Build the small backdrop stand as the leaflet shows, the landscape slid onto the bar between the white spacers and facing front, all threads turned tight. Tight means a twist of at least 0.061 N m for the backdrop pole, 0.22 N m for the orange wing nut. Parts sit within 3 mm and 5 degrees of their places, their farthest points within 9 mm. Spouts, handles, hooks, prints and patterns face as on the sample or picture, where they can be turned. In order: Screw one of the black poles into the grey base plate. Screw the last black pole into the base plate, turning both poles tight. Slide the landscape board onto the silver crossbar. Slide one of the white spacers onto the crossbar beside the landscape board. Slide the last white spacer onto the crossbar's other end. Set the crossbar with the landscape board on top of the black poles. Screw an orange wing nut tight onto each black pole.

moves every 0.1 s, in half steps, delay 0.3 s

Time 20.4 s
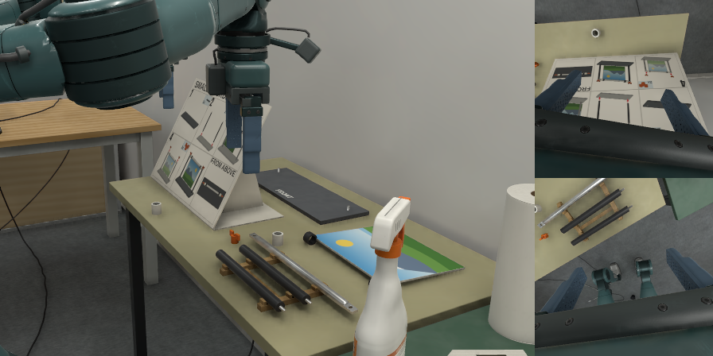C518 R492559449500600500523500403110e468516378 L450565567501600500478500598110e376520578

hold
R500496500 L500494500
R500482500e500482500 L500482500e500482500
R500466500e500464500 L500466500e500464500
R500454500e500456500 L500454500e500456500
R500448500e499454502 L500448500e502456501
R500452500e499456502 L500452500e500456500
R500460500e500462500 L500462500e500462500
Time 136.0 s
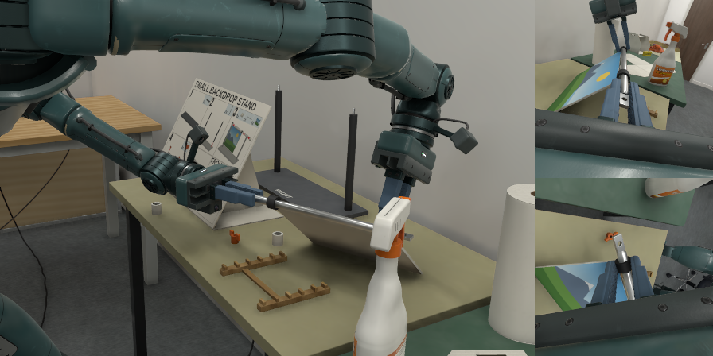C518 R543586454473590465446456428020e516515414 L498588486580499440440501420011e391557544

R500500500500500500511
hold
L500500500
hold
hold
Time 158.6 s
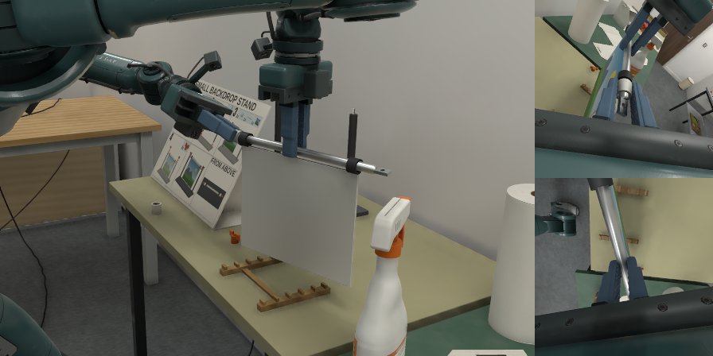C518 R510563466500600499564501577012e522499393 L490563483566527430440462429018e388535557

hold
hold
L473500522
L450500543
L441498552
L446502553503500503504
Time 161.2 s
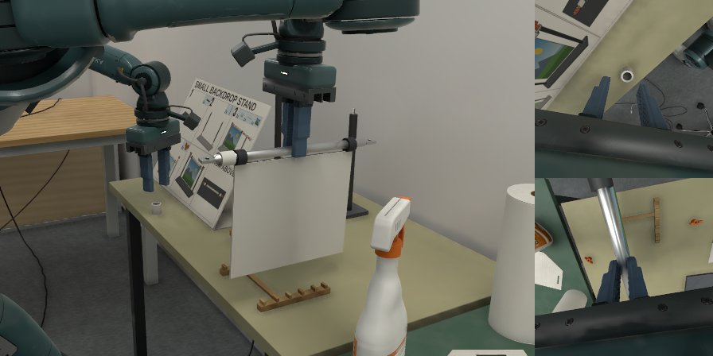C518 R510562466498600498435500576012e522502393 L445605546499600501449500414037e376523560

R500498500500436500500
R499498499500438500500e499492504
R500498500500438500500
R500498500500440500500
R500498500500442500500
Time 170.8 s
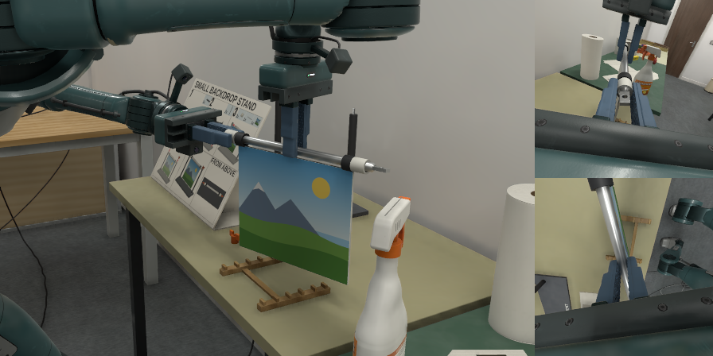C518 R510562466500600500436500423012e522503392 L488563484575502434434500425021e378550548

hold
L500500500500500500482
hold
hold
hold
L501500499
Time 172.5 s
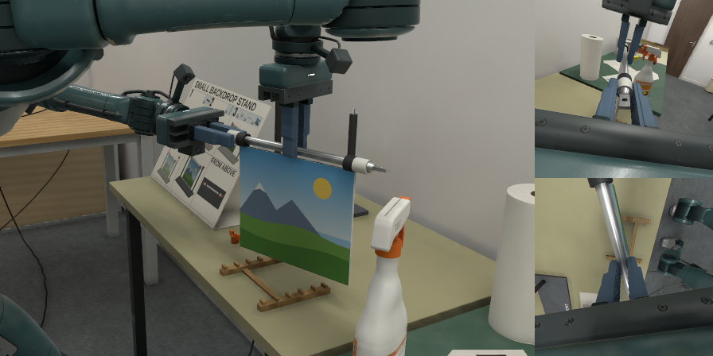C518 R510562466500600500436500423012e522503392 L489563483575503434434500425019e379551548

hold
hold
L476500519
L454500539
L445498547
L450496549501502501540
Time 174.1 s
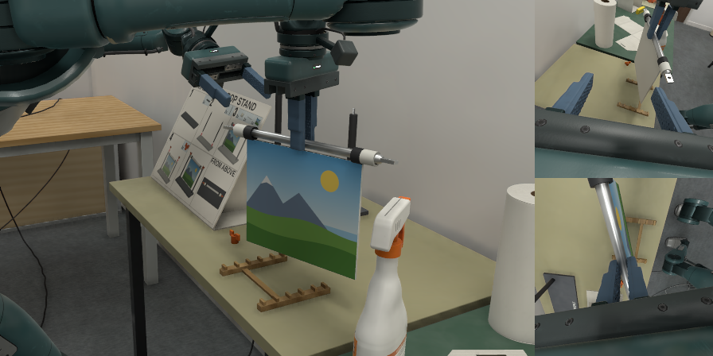C518 R514559467505600504434506425012e522502390 L497551518554550432420504440080e393530559

R527502521506514494500 L567480532530516524500
R529500522507516496500 L531490514
R530496521507516496500
R530494521504516496500
R527492518504514496500 L500500500500500500500
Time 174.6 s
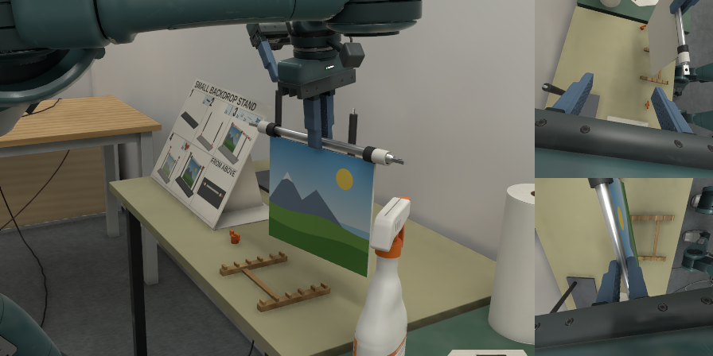C518 R521560471510599507425512434012e522502392 L515546528530577443412500453080e424518553

R527490515504514496500
R526488514503512497500
R523486511501508499500 L499500499
R517488508501506499500
R511490506501506499500
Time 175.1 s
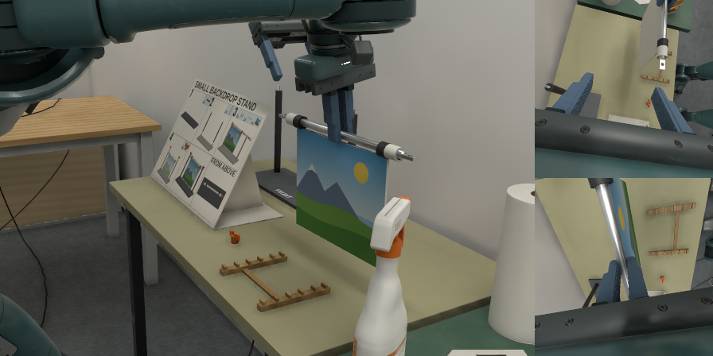C518 R529558476514598510417517447012e522502395 L515546529530577444412500453080e425518553

R509492503
R506492503 L500500500
R504494501501502499500
hold
hold
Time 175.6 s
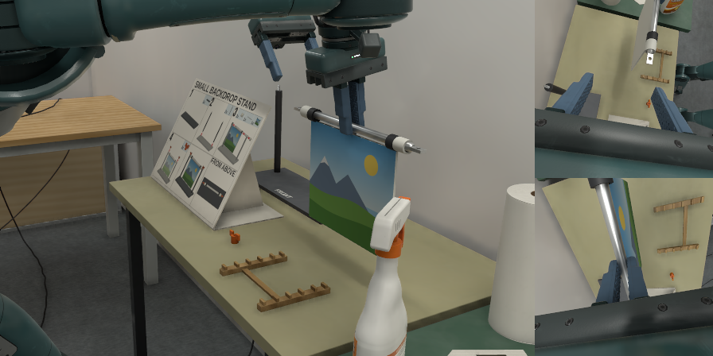C518 R532556478515598510415518451012e521501397 L515546529530577443412500453080e425518553

hold
hold
hold
B500501500
B502504500
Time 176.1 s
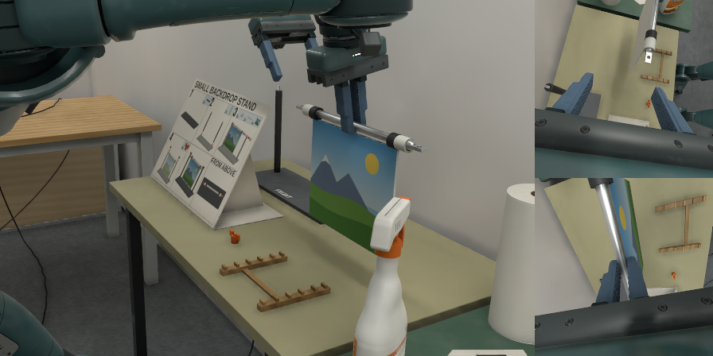C518 R533556478516598510415519452012e521501397 L515546529530577443412500453080e425518553

B504508500
B506512500
B508517500
B510521500
B511525500
B513528501
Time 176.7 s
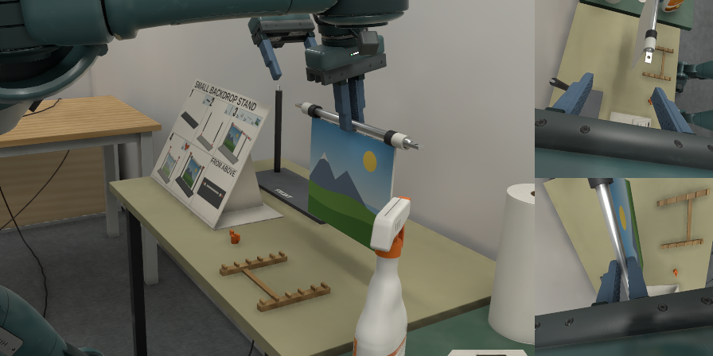C518 R533556482516598510415519452012e521501400 L515546533530577444412500453080e425518556

B514530501
B515532500
B516534500
B517536500
B517537501
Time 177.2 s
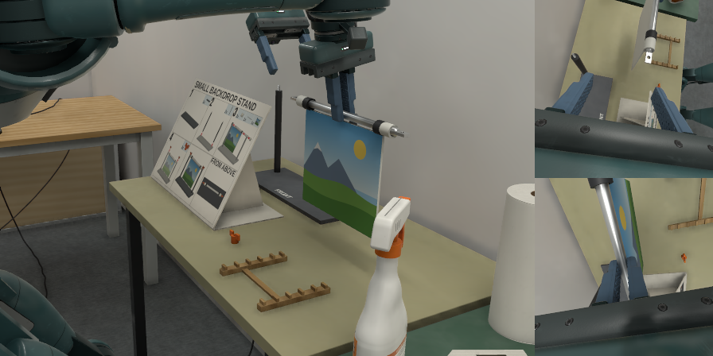C518 R531556499516598510415519451012e520501416 L513546550530577443412500453080e423518572

B518538501
B518537500
B517535500
B516534500
B515532501
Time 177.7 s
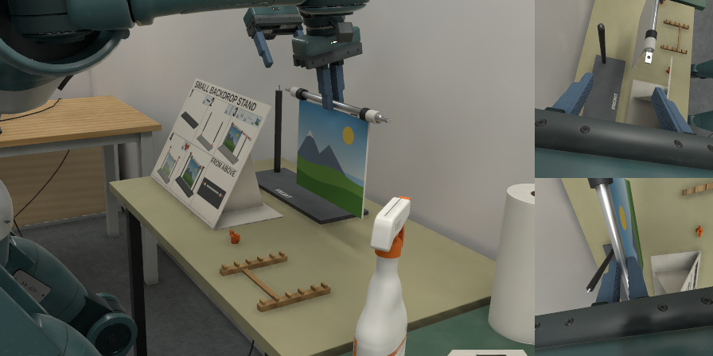C518 R529556524516598510415519451012e518501443 L512546575530577443412500453080e421518598

B514531501
B512528500
B511524500
B510520500
B508516500
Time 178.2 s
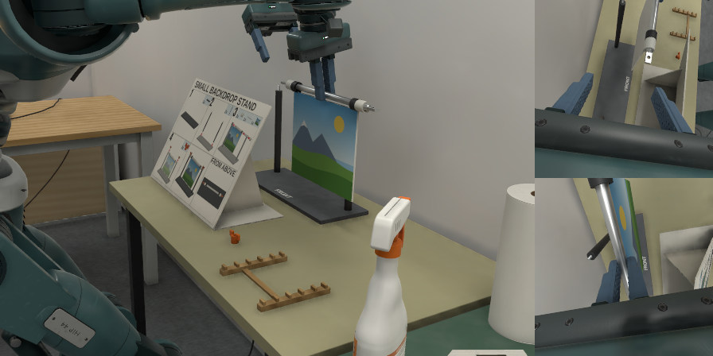C518 R528556542516598510415519451012e517501459 L510546593530577444412500453080e420518614

B506512500
B503508500
hold
hold
hold
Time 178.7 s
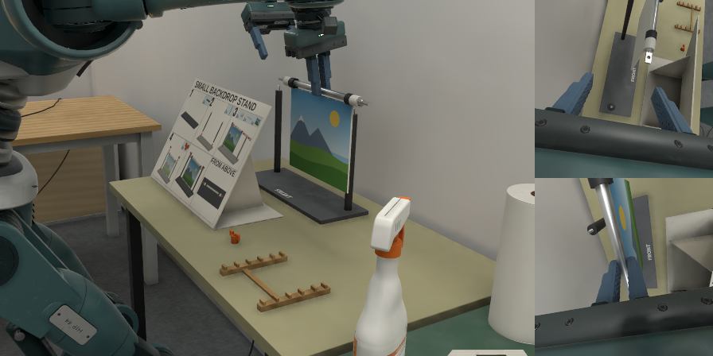C518 R527556553516598510415519451012e516501472 L509546603530577443412500453080e419518627

hold
hold
R494500509
R487500516
R485502521
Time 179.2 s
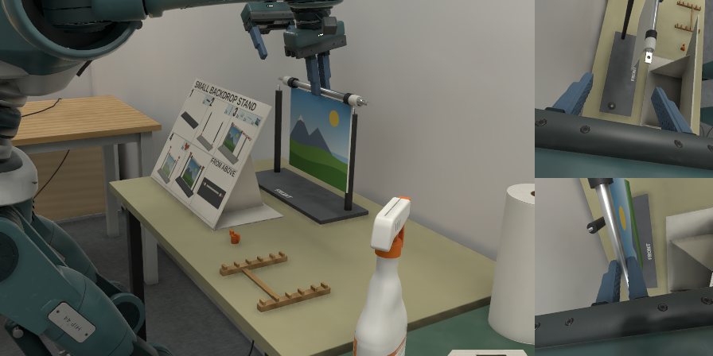C518 R527556552516598510415519451012e516501471 L509546603530577444412500453080e419518627

R485502524
R480502528
R476502533
R476504536
R476504536501500501500
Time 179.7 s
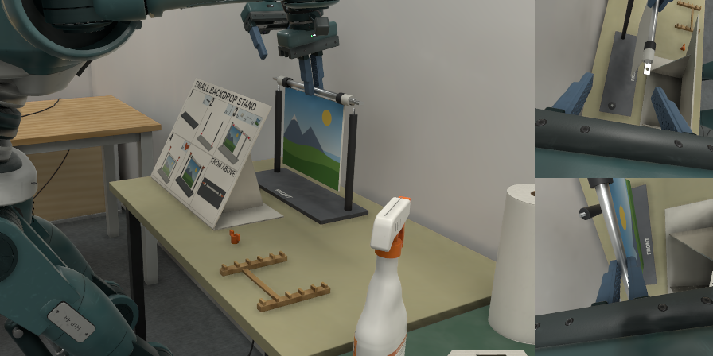C518 R523557558516598510415519451012e514501478 L509546603530577444412500453080e419518627

R475504534
R476502533
R480502528
R486502520
R490500516
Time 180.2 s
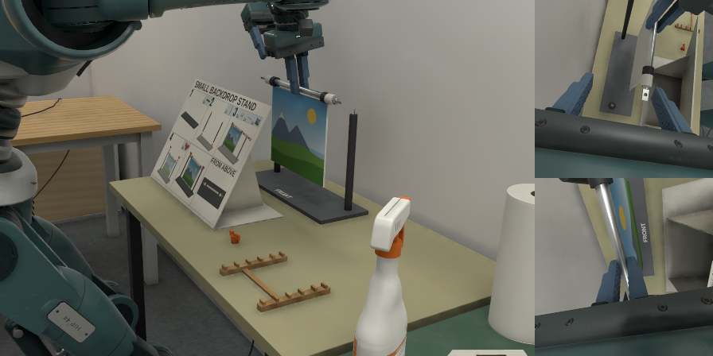C518 R516558568515598511415519451012e511502487 L509546603530577444412500453080e419518627

R492500511
R494498506
R499498501
hold
hold
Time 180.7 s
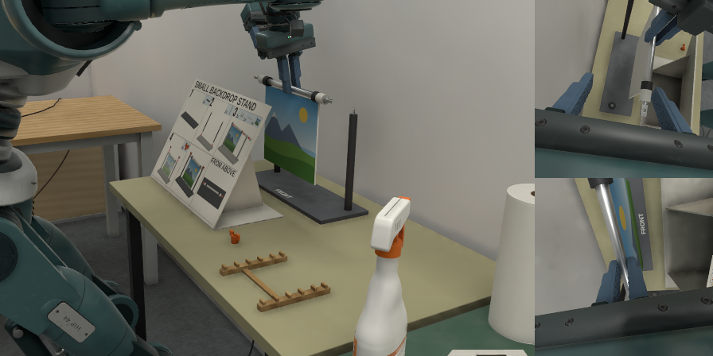C518 R514559572515598511415519451012e510503491 L509546603530577444412500453080e419518627

R506500503
R513502507
R516502510
R518502510
R521504510
R524504513499500499500
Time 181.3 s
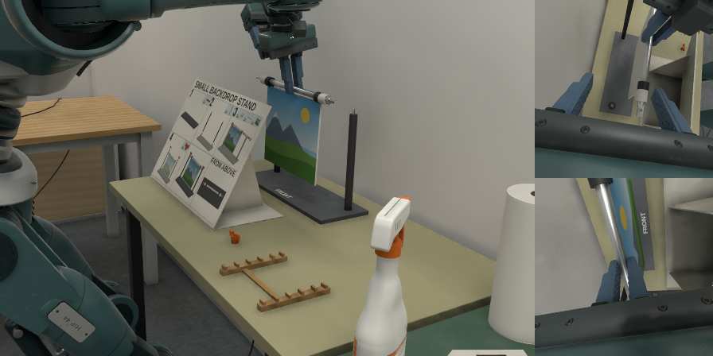C518 R515559573515598511415519451012e510503492 L509546603530577444412500453080e419518627

R527504515
R527506515
R520504511
R516502507
R511500506
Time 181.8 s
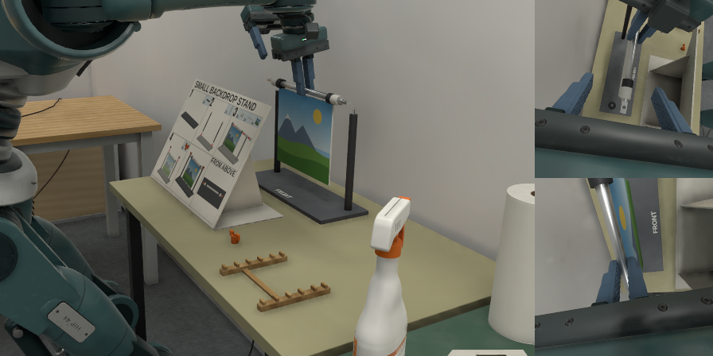C518 R523561577516598510415518451012e507504497 L509546603530577444412500453080e419518627

R509500506
R504500504
hold
hold
hold
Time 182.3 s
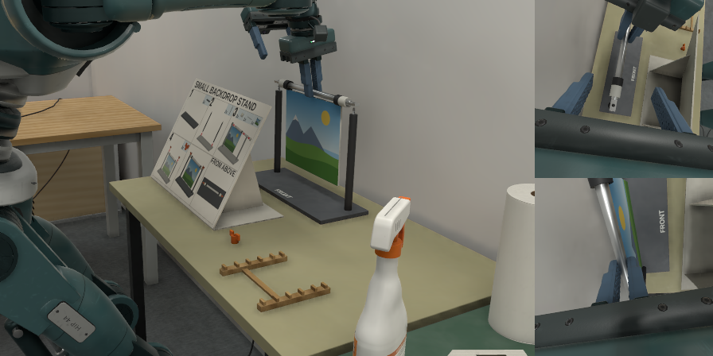C518 R526561579516598510415519451012e506505499 L509546603530577444412500453080e419518627

R501500499499500499500
R501502499496500499500
R500504500
R499504501499500499500
R499504499
R499504499499500499500
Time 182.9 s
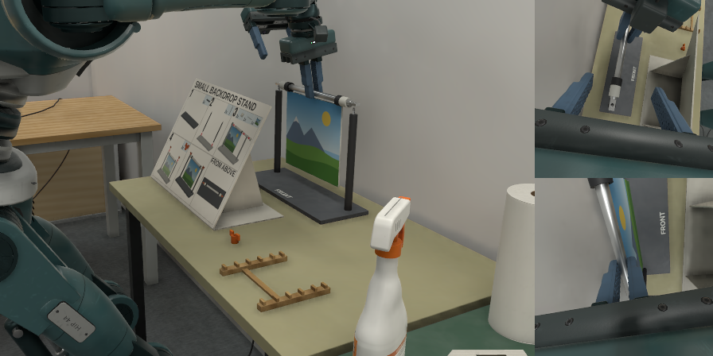C518 R526562579516598508415518451012e505505500 L509546603530577444412500453080e419518627

R500502500
hold
hold
R500500500
R500502500501500501500
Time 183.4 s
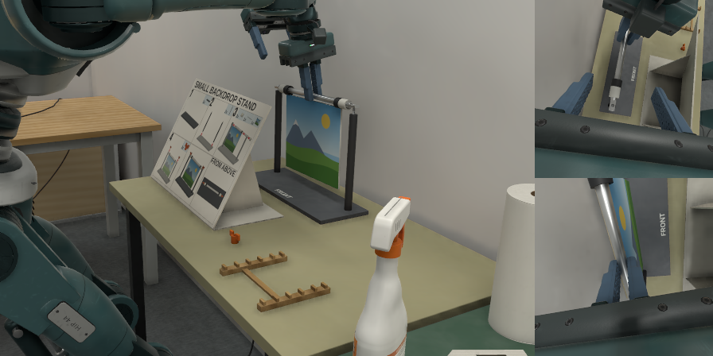C518 R526563579517598507415518451012e505506500 L509546603530577444412500453080e419518627

R500504500
R500504500503500500500
hold
hold
hold
R500502500501500501500
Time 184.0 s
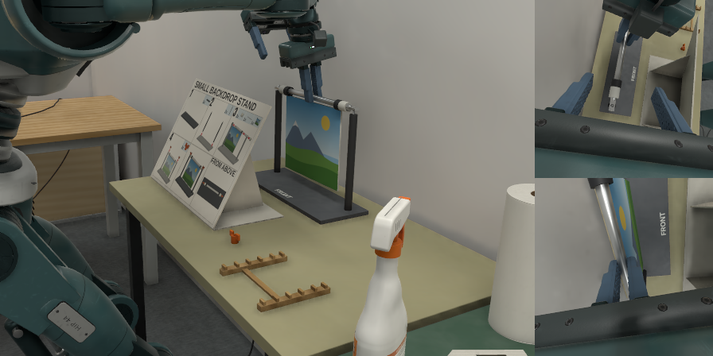C518 R526565579517598509415519451012e505507500 L509546603530577444412500453080e419518627

R500506500
R499508499501500501500
R499508499
R500508500
R500498500
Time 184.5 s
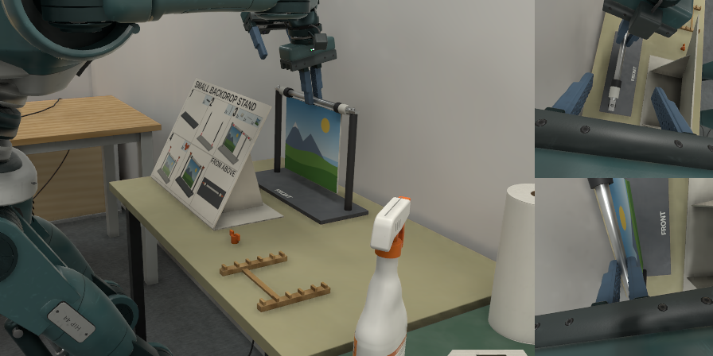C518 R526566579516598510415519451012e506507499 L509546603530577444412500453080e419518627

hold
hold
hold
hold
hold
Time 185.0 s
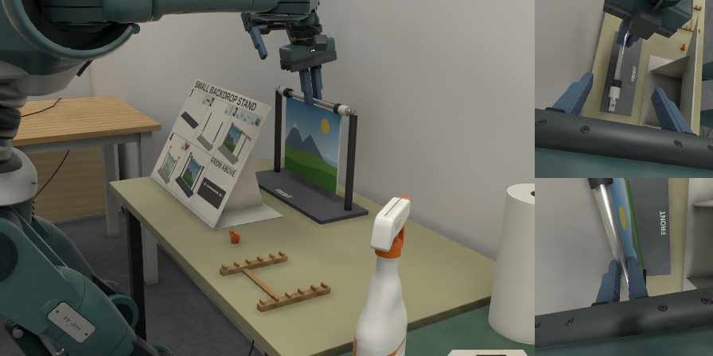C518 R526566579516598510415518451012e506507499 L509546603530577444412500453080e419518627

R500500500500500500519
hold
hold
hold
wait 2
R494468494500500500504
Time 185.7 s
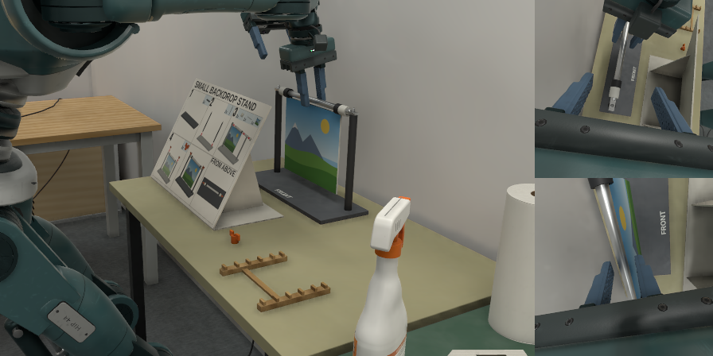C518 R526566579516598510415518451031e506507499 L509546603530577444412500453080e419518627

R491438483497502500500
R502442441482512496500
R512466399466524495500
R516488375456532493500
R514502368453534490500
R509512371457536489500e514488463
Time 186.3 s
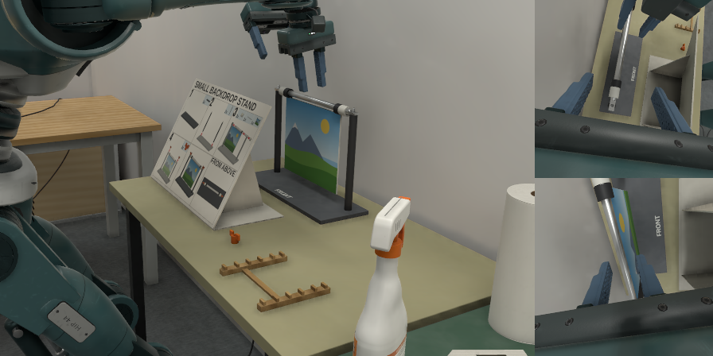C518 R525556573517598504413517453035e507502496 L509546603530577444412500453080e419518627

R505518373465536488500e511466460 L499500493501500499460
R502526376473534487500e510456453 L490504451507502493460
R499530378480532489500e514476440 L479508407514504486460
R499536381490530490500e519498423 L471510390517504483465
R500540383499528490500 L465510390517502486500
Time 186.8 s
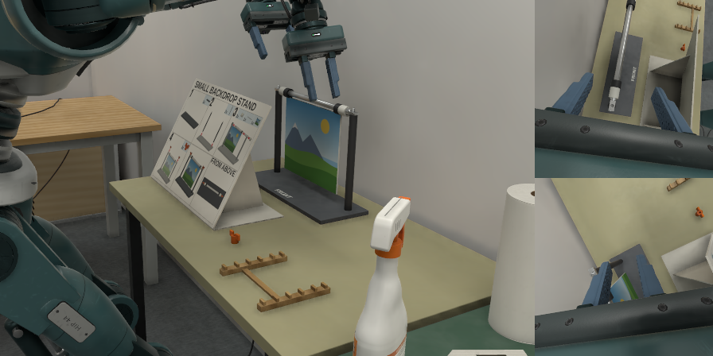C518 R528558535521589458403514481035e512492483 L509546602531577444412501453074e417518628

R503544388507524493500 L458512391518502487500
R505548395513520496500 L455514394517504489500
R508552398517518500500 L454518396517504491500
R510556398521516501500 L451522396520502494500
R515558399524514501500 L450528397520500497500
